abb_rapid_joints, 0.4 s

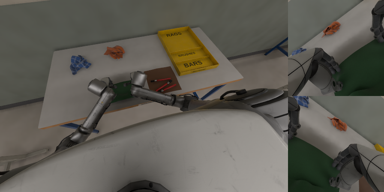R joints 18 20 -51 111 -6 -85 63, 541 -79 817, 2 4 -100, 100 -7 2, 29, tips 15 28 134, 26 72 136, 7 73 135, -11 44 72. L joints 14 18 -41 112 -2 -79 46, 553 103 816, 1 -4 -100, -100 7 -2, 28, tips 15 -27 134, 26 -69 136, 7 -73 135, -11 -43 71. Torso joints 785. Base. Camera 112 -19 1462, 41 -14 -90, -31 -95 0
T_ROB_R: MoveAbsJ [17.9,20.4,-50.8,111.3,-6.1,-85.3,63.3], vmax, fine, tool0;
T_ROB_R: g_MoveTo 28.5;
T_ROB_R: Set_thumb [14.8,27.5,134.3];
T_ROB_R: Set_index [25.6,71.8,135.6];
T_ROB_R: Set_middle [6.6,72.6,135.3];
T_ROB_R: Set_ring [-10.9,43.5,71.7];
T_ROB_L: MoveAbsJ [13.6,18.5,-41.2,111.5,-2.1,-79.5,46.2], vmax, fine, tool0;
T_ROB_L: g_MoveTo 27.5;
T_ROB_L: Set_thumb [14.7,-26.9,134.2];
T_ROB_L: Set_index [26.0,-68.7,136.0];
T_ROB_L: Set_middle [6.5,-72.7,135.3];
T_ROB_L: Set_ring [-10.8,-43.4,71.5];
Set_torso [784.7];
Set_base [0.0,0.0,0.0];

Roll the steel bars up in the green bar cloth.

T_ROB_R: MoveAbsJ [17.1,20.4,-51.2,112.0,-6.9,-85.5,63.5], vmax, fine, tool0;
T_ROB_R: g_MoveTo 14.0;
T_ROB_R: Set_thumb [16.2,34.3,134.3];
T_ROB_R: Set_index [25.6,61.9,135.7];
T_ROB_R: Set_middle [6.6,64.4,135.3];
T_ROB_R: Set_ring [-10.9,43.5,71.5];
T_ROB_L: MoveAbsJ [12.8,18.6,-41.5,112.2,-2.8,-79.4,46.4], vmax, fine, tool0;
T_ROB_L: g_MoveTo 13.3;
T_ROB_L: Set_thumb [16.1,-33.3,134.1];
T_ROB_L: Set_index [26.0,-58.7,135.5];
T_ROB_L: Set_middle [6.5,-64.6,135.4];
T_ROB_L: Set_ring [-10.8,-43.7,71.5];
Set_base [0.1,0.0,0.0];
